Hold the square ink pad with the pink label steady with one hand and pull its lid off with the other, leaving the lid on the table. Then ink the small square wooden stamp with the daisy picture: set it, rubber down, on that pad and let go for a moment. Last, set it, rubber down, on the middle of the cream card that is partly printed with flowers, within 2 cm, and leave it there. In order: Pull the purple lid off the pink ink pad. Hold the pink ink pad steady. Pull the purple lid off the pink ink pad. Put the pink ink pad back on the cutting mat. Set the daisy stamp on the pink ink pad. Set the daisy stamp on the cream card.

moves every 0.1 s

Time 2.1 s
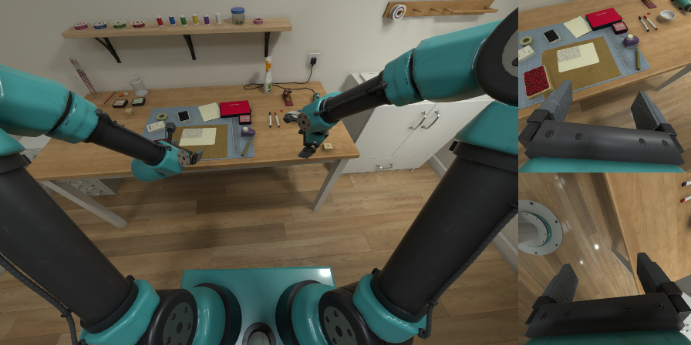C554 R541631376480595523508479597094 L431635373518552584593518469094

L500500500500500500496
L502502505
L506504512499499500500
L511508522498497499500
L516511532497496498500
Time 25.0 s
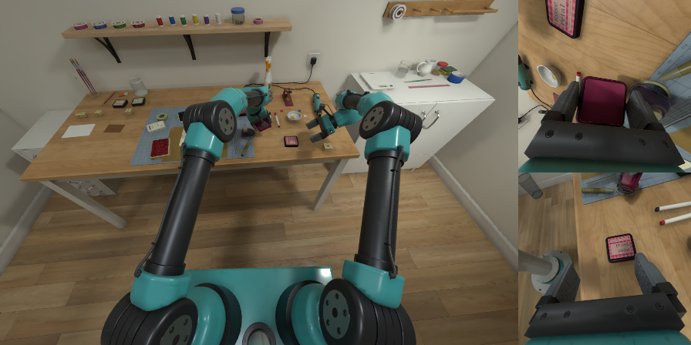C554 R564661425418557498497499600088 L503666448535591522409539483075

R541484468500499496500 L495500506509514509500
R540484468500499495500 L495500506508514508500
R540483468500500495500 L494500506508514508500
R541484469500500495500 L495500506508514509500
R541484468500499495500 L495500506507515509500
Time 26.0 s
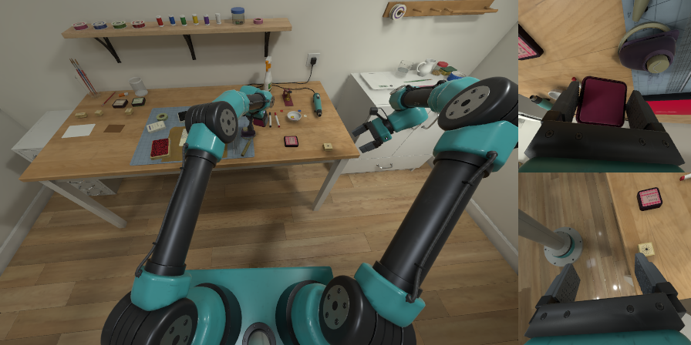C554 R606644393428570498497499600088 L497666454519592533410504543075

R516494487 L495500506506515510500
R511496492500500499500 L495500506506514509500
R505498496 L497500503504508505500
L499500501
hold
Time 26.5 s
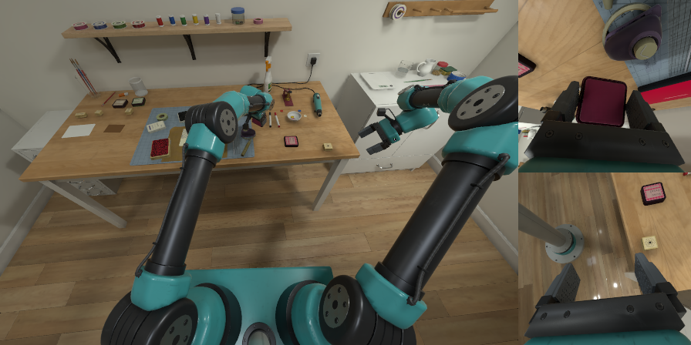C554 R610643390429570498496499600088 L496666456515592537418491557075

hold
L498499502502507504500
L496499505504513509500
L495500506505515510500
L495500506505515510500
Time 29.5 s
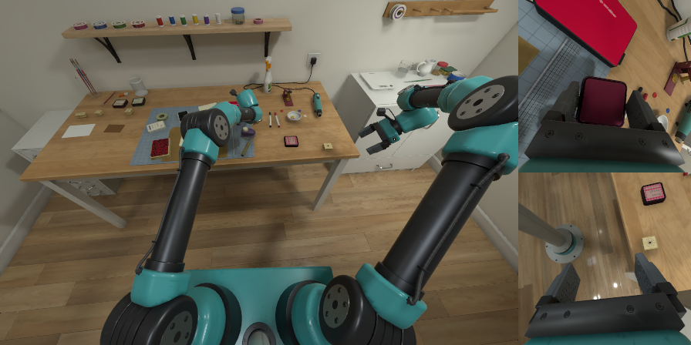C554 R609643390429570498496499600088 L481665474494576565583468545075

L496502507502514512500
L495503507503514512500
L495504507503513512500
L496506507502513513500
L496507508502513513500
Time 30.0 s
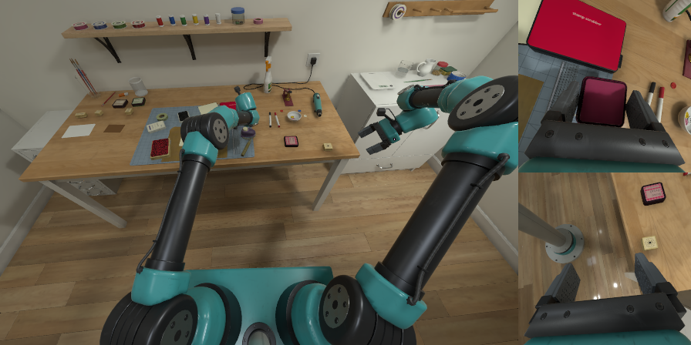C554 R609643390429570498496499600088 L479668478493572569597489520075

L495513508502512512500
L496519508502510509500
L498524508501506505500
L499527507
L500522505
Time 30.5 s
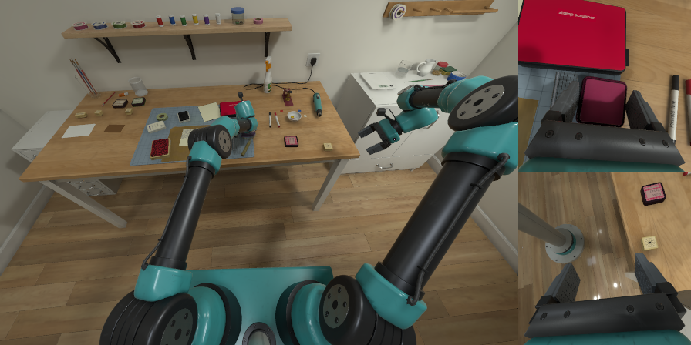C554 R609643390429570498496499600088 L477680481494570571600500508075

L499513503501499500500
L500506502
hold
hold
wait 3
L500501500
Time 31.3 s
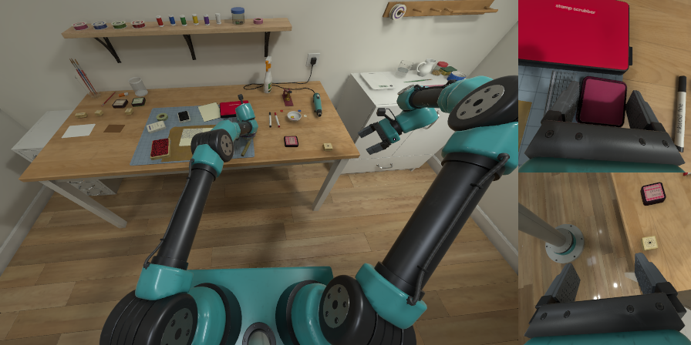C554 R609643390429570498496499600088 L477682482494570571600500509075

L500503500
L500505500
L500505500
L500504500
L500504500
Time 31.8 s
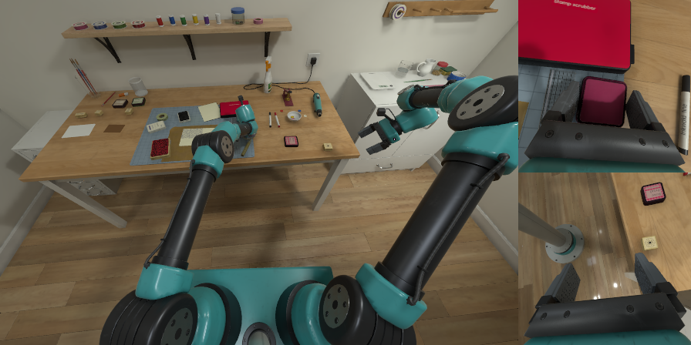C554 R609643390429570498496499600088 L477684482493569572600500509075

L500506499
L500500500500500500513
hold
hold
hold
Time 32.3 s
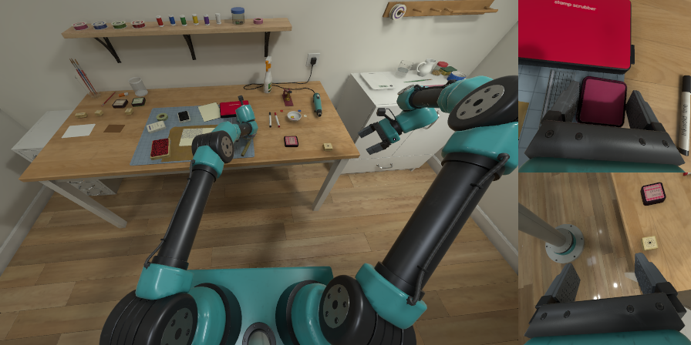C554 R609643390429570498496499600088 L477684482493569572600500509075

hold
hold
L500497500
L500493500
L500485498
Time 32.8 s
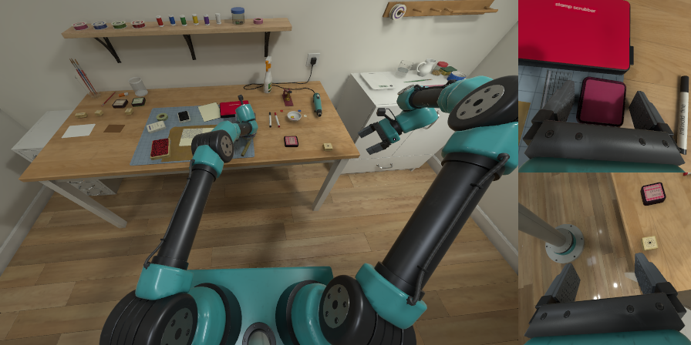C554 R609643390429570498496499600088 L477683482493569572600500509088

L500478496
L500472492
L501472490
L500482493
hold
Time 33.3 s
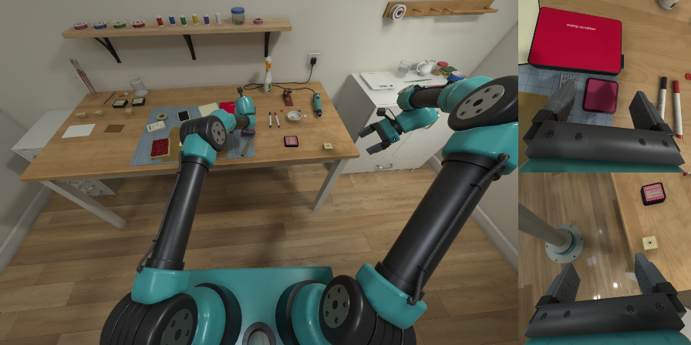C554 R609643390429570498496499600088 L477670479493569572600500509088

L500500500
hold
L500499499
L500494496
L502487491500500500478
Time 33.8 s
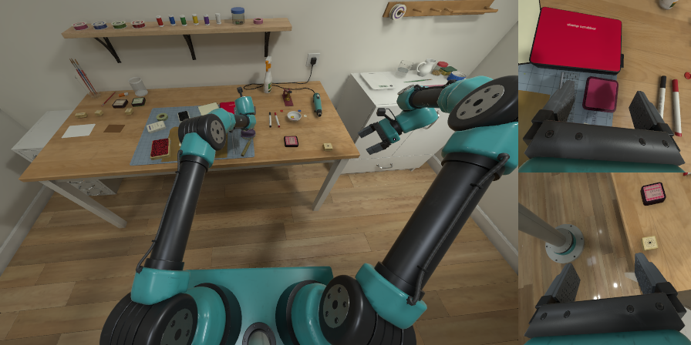C554 R609643390429570498496499600088 L477670478493569572600500509088

L507478483
L513474477
L526481475501500500500
L538495476501501500500
L545501476501501500500
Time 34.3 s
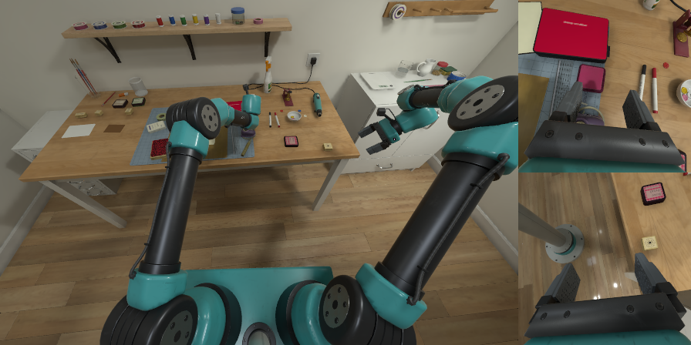C554 R609643390429570498496499600088 L489660467493568573600500509066

L546502478501501500500
L547503478501501500500
L546504478501501500500
L546504478501501500500
L547504479502501500500
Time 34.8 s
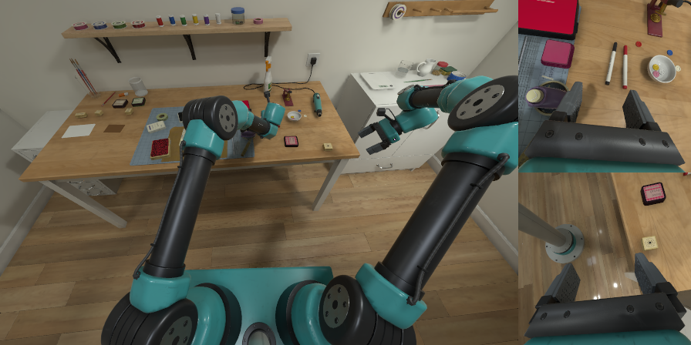C554 R609643390429570498496499600088 L514661455494567574600500507066

L547504478
L546503478501500500500
L546503479501501500500
L545504479502501500500
L545503479
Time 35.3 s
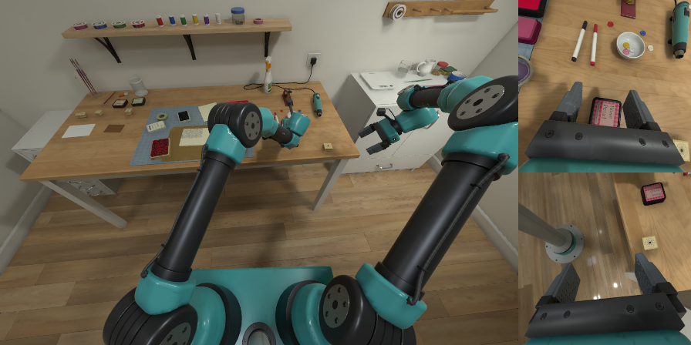C554 R609643390429570498496499600088 L537663444495565576600500506066

L546503478501501500500
L547504478501501500500
L546504479502501500500
L546504478
L545503478501501500500
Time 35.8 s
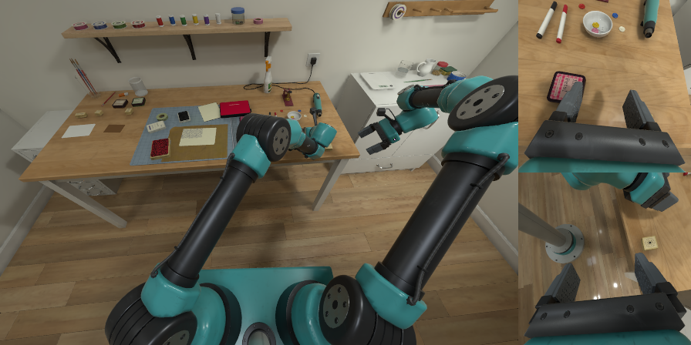C554 R609643390429570498496499600088 L565665431496562578600500505066

L543502480502501500500
L541503481
L535503483
L527502487501500500500
L518502492
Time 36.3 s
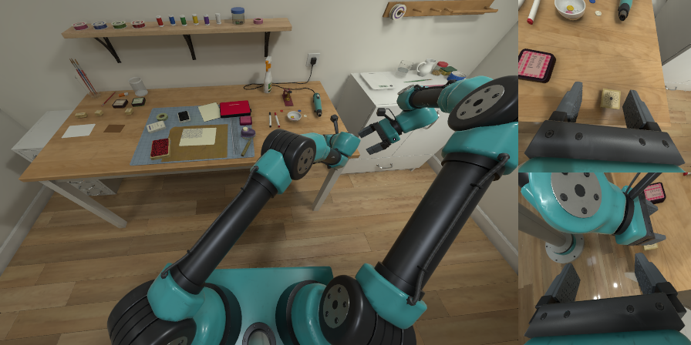C554 R609643390429570498496499600088 L584667422497561579600500504066

L512501495
L505500498
L501500499500501500500
hold
hold
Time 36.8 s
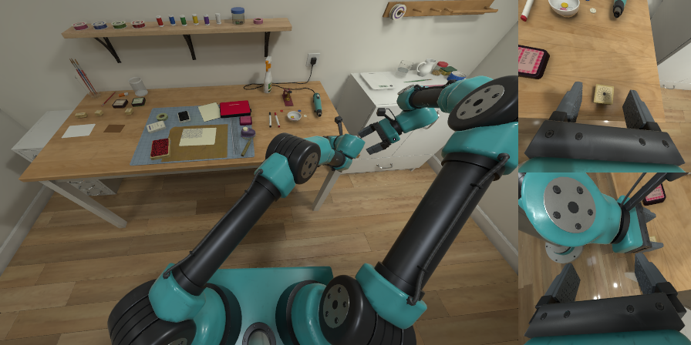C554 R609643390429570498496499600088 L588667421498560580600500503066

hold
L501504504
L502510508
L502518513
L502523515
L502524512
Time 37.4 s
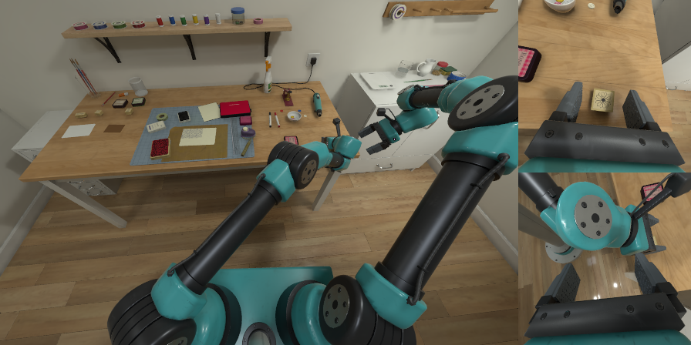C554 R609643390429570498496499600088 L589674426497561580600500503066

L502521507
L501515504
L500509502
L500505501
hold
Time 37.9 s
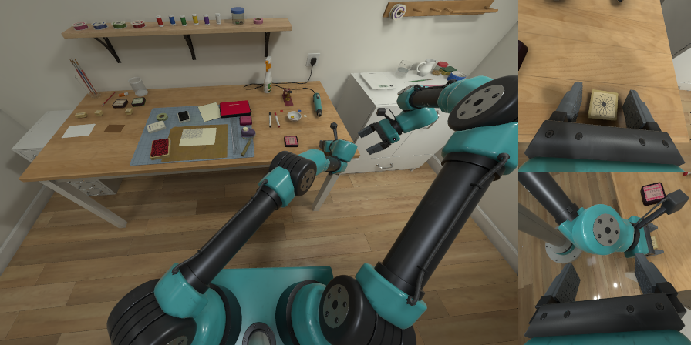C554 R609643390429570498496499600088 L590681428498560580600500503066

hold
hold
L500500500500500500464
hold
hold
hold
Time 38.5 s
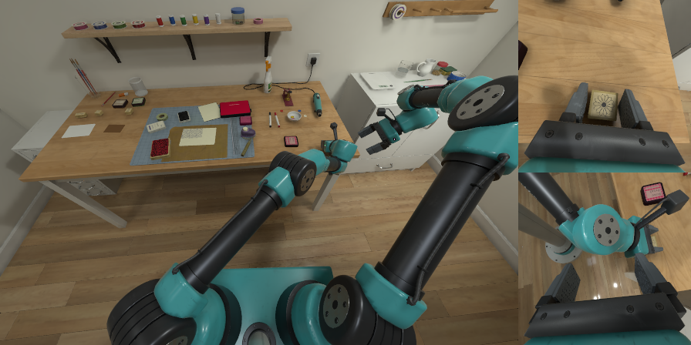C554 R609643390429570498496499600088 L590681428498560580600500503046

hold
hold
hold
hold
L498492500
L497483501
